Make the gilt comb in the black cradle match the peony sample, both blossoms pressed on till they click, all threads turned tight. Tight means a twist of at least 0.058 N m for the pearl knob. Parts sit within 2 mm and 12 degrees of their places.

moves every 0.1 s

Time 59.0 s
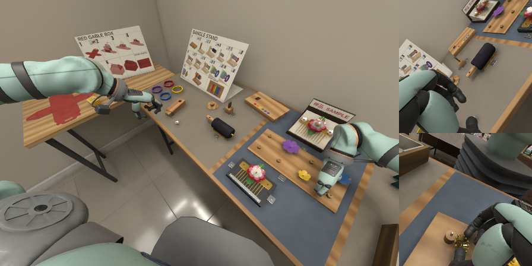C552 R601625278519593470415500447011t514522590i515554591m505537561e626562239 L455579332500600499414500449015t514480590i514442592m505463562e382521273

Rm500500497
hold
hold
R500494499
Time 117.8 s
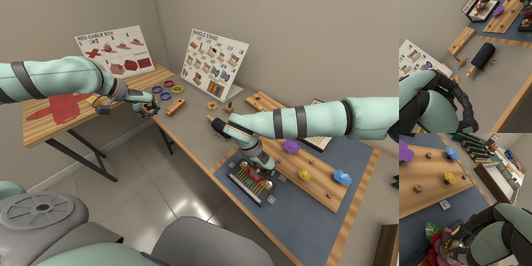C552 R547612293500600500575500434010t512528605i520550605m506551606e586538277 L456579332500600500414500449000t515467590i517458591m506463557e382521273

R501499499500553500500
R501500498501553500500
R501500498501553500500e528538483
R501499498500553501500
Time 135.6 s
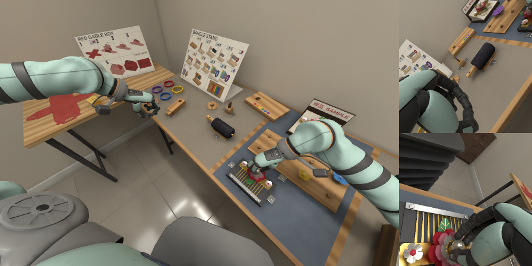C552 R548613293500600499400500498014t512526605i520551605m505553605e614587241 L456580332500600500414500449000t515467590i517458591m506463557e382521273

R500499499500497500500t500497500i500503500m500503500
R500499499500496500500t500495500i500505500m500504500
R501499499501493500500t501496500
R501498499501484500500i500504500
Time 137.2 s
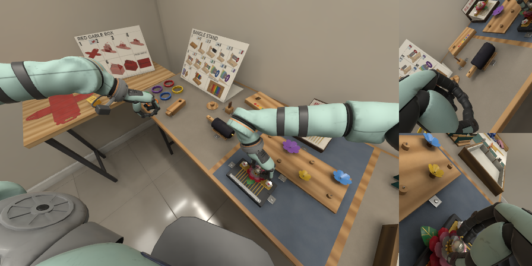C552 R548613293500600500572500431024t513521605i520557605m505557605e588542277 L456580332500600500414500449000t515467590i517458591m506463557e382521273

R500498499500447500500
R500499498500447500500e490478501
R500499498500446500500
R500499498500446500500
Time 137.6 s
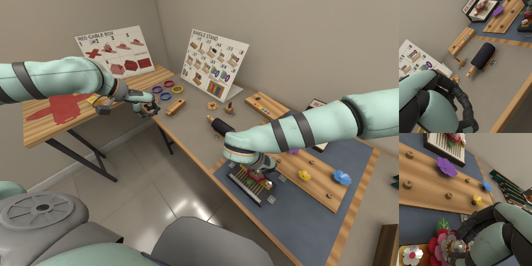C552 R548613293500600501600500506024t513521605i520557605m505557605e583531278 L456580332500600500414500449000t515467590i517458591m506463557e382521273

R500498498499447500500
R500498498499447500500e512482491
R500498498500449501500
R500499498500458501500
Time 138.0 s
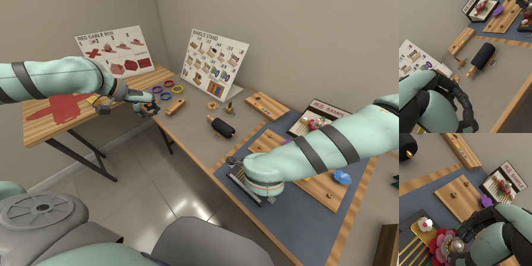C552 R547613293500600500566500575024t513521605i520557605m505557605e587522274 L456580332500600500414500449000t515467590i517458591m506463557e382521273

R500499498500470500500
R500499499500485500500
hold
hold
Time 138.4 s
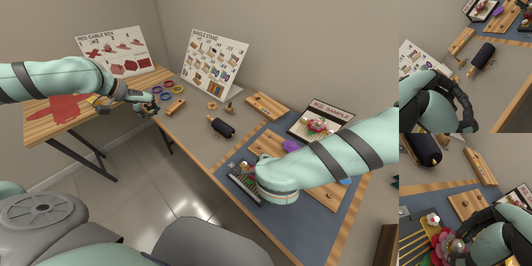C552 R547613293500600499550500587024t513521605i520557605m505557605e591520271 L456580332500600500414500449000t515467590i517458591m506463557e382521273

hold
R502498499501501501500t500504500i500498500m500497500
Rt500506500i500496500m500495500
R501499499500502500500i500496500m500495500
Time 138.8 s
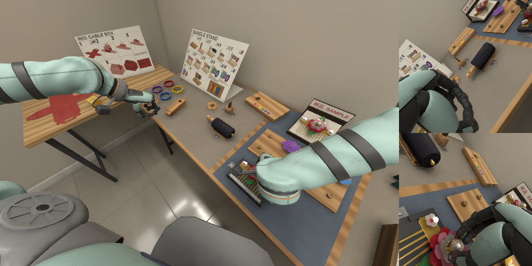C552 R547613293499600500551500586018t513525605i520555605m505554605e591520271 L456580332500600500414500449000t515467590i517458591m506463557e382521273

R501499499500503500500t500505500i500496500m500495500
Rt500505500i500496500m500495500
R500498499500503500500t500500499i500496500m500494500
R500499499500505500500t500500499i500495500m500499499
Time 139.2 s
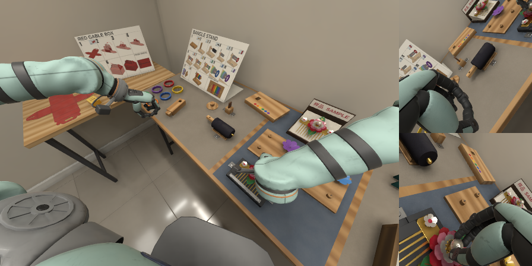C552 R547612293500600500555500584012t513526605i520551605m505551606e591520272 L456580332500600500414500449000t515467590i517458591m506463557e382521273

R500499499500507500500t500504499i500499500m500498499
R500499499500515500500t501510498i499499499m500496498
R501499499501525500500t501513497i499498499m500494498
R501500499501538500500t501510498m500495498
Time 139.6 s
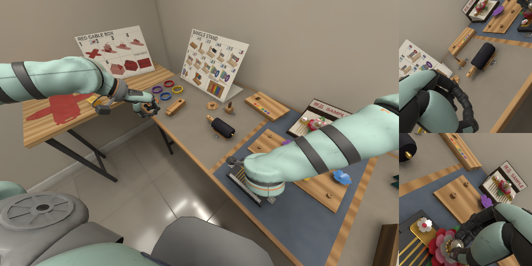C552 R548613293499600501577500564010t513528605i520551605m506551606e587522274 L456580332500600500414500449000t515467590i517458591m506463557e382521273

R501500500500549500500
R501499500500553500500t501510497i499496498m499494497
R501500500500553500500t502511496e496525507
R501500499500553500500t502512496m499493497
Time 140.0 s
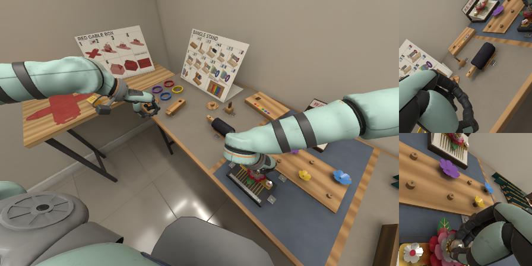C552 R548613293500600500599500489010t512528604i520551605m505551605e583530278 L456580332500600500414500449000t515467590i517458591m506463557e382521273

R502499499500554500500
R502499499501554500500
R501499499501553500500
R501500499500553500500e521533492
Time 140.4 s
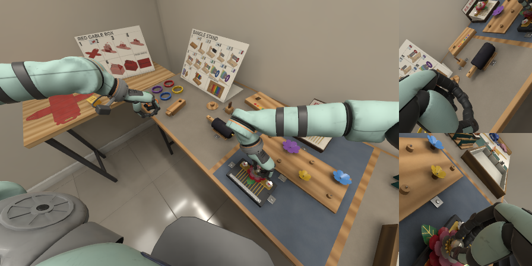C552 R548613293501600501560500420010t512528604i520551605m505551606e588541277 L456580332500600500414500449000t515467590i517458591m506463557e382521273

R502500499500553500500
R502499498500553500500
R501499498501553500500
R501500498501553500500
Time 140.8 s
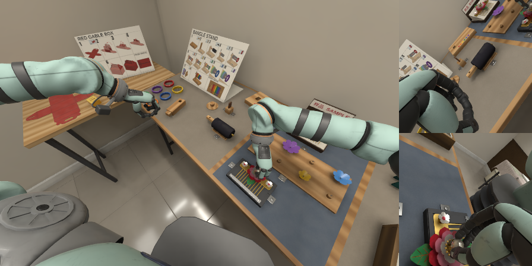C552 R548613293501600500483500401010t513528604i520551605m505550606e599556270 L456580332500600500414500449000t515467590i517458591m506463557e382521273

R501500498501553501500e527543469
R501499498501554501500
R501499498501554500500
R500500498501553500500
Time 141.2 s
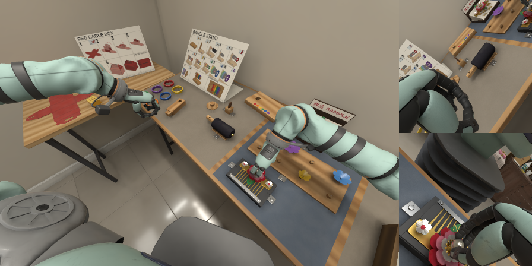C552 R548613293501600499417501445010t512528604i520551605m505550606e610574255 L456580332500600500414500449000t515467590i517458591m506463557e382521273

R500500498501551501500e511537461
R500499498501542501500
R500499499501530500500
R500499499501516500500
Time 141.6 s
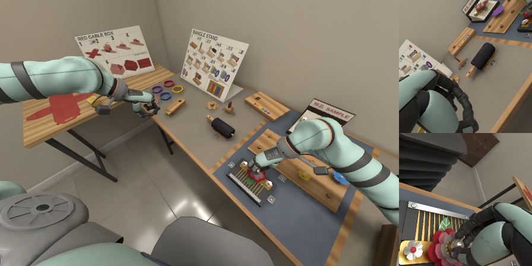C552 R548613293500600499400500498010t512529604i520551605m505551606e614586242 L456579332500600500414500449000t515467590i517458591m506463557e382521273

hold
Rt501509497m500494497
Rt501507498i500497500m501495498
Rt501506499i500498500m500496499
Rt500502500i500499500m500499500
R500499498500499500500t499500500i500500499m499500500
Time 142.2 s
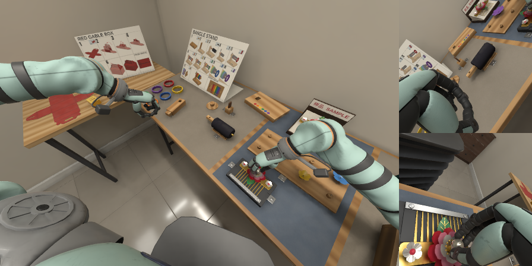C552 R548613293500600499400500499011t513528605i520551605m505551606e614587241 L456580332500600500414500449000t515467590i517458591m506463557e382521273

Rt500499500i500501500m500501500
R500499499500499500500t500499500i500502500m500502500
R500499499500498500500t500498500i500503500m500503500
R500499499500497500500t500494499i500506500m500506499
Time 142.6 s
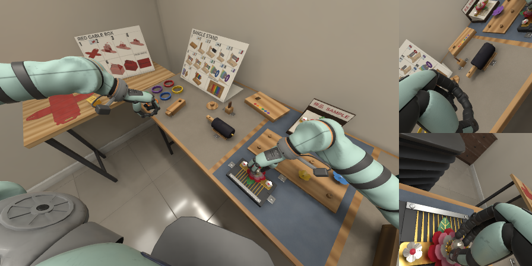C552 R548613293500600499400500497015t512526605i520553605m505553606e614586241 L456579332500600500414500449000t515467590i517458591m506463557e382521273

R500499499500496500500i500504500
R501498499501493500500
R501498499501485500500m501501500
R500499499500475500500t501500500
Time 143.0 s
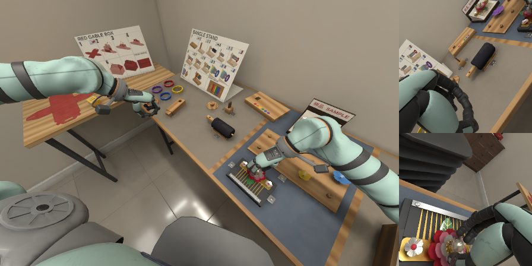C552 R548613293500600500401500484024t512521604i520557605m505558605e614584244 L456579332500600500414500449000t515467590i517458591m506463557e382521273

R500499500500462500500
R500498500500451500500
R500498500500447500500i500501500
R500498499500446500500
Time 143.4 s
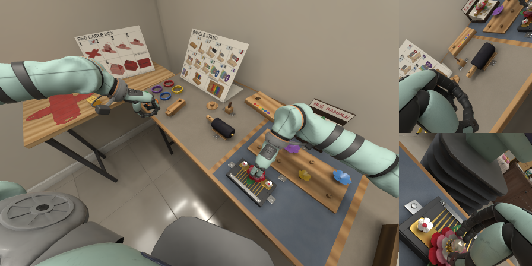C552 R548613293500600500433500425024t513521604i520557605m506558605e609570259 L456580332500600500414500449000t515467590i517458591m506463557e382521273

R501497499500446499500
R500497499500446500500
R500498499500446500500e470465525
R500499499501446500500
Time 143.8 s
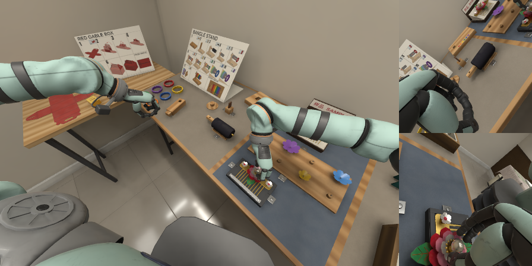C552 R548613293501600500509500400024t513521604i520558605m506558605e597553272 L456580332500600500414500449000t515467590i517458591m506463557e382521273

R500499499500446500500
R500499499500447500500
R500498499500447500500
R500498499500446500500
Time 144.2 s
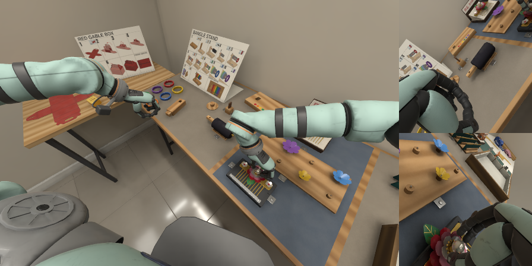C552 R548613293500600501579500438024t513521604i520558605m506558605e586539278 L456580332500600500414500449000t515467590i517458591m506463557e382521273

R500498498500446500500e490475501
R500498498500446500500
R500499498500447500500
R500499498500448500500
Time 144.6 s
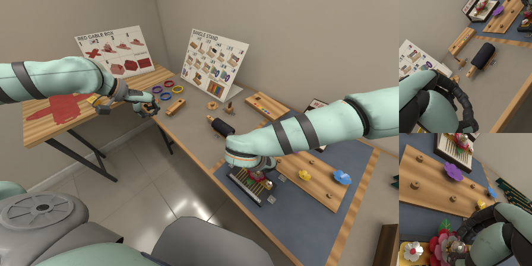C552 R548613293500600501599500517024t513521604i520558605m506558605e583528277 L456580332500600500414500449000t515467590i517458591m506463557e382521273

R500498498500447500500e512483491
R500498498500449500500
R500499498500458500500
R500498499500470501500
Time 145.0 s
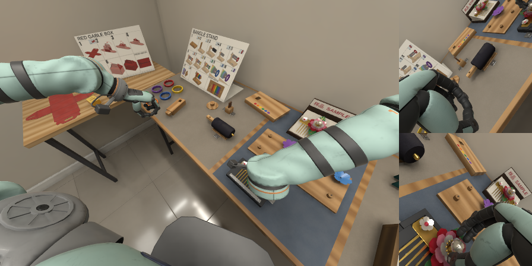C552 R547612293500600501561500579024t513521604i520558605m506558605e589520273 L456579332500600500414500449000t515467590i517458591m506463557e382520273

R501498499500485501500
R501499499500496500500
hold
hold
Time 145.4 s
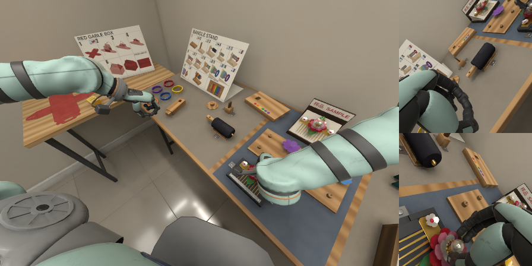C552 R547612293500600500549500587024t513521604i520558605m506558605e591519271 L456579332500600500414500449000t515467590i517458591m506463557e382520273

R500499499t500502500i500498500m500497500
R500499499500502500500t500504500i500496500m500495500
R500499499500503500500m500495500
R500498499500503500500t500503500i500496500m500495500
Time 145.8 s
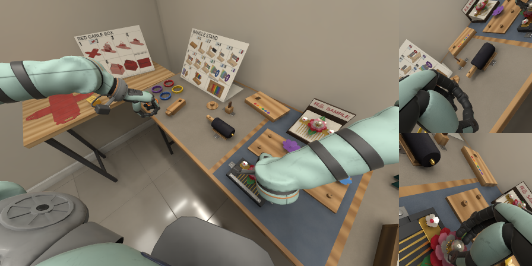C552 R547612293500600500552500586018t513524604i520555605m506554605e591520271 L456579332500600500414500449000t515467590i517458591m506463557e382520273

R500498499500502500500t500503500i500496500m500495500
R501499499500503500500i500496501m500499500
R501499498500505500500t499503500i500496500
R500499498500507500500t499498500i500495500m500501499
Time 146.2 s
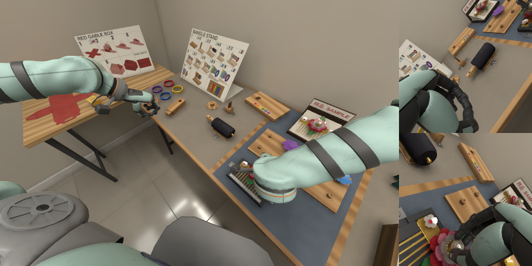C552 R547612293500600500556500583013t513526604i520551606m506552606e590520272 L456579332500600500414500449000t515467590i517458591m506463557e382520273

R500499499501515500500t500499500i500498499m500498499
R501500499500525500500t500503499i499497499m499495498
R501500500500538500500t501509498i499496498m499494498
R501499499500548500500t501510497i499495498m499494498
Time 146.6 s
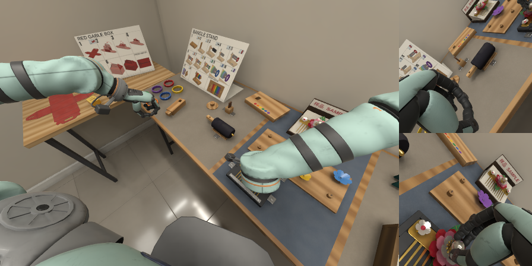C552 R547613293500600500583500556011t513526604i520549605m505551605e585523275 L456579332500600500414500449000t515467590i517458591m506463557e382520273

R500499499500552500500t501510497e491523509
R501499499501553500500
R501499499501553500500m500494498
R501499499500553500500
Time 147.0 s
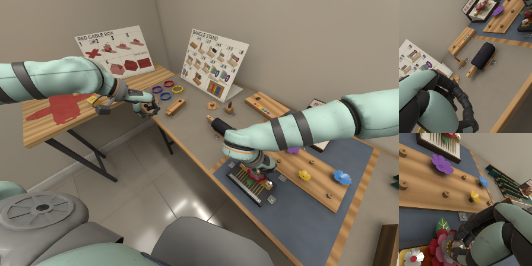C552 R548613293500600501598500479009t513528604i520548605m505551605e583533278 L456580332500600500414500449000t515467590i517458591m506463557e382521273

R501499499500553500500t500508498
R501499498501553500500e517531496
R501499498501553500500
R501499499500553501500
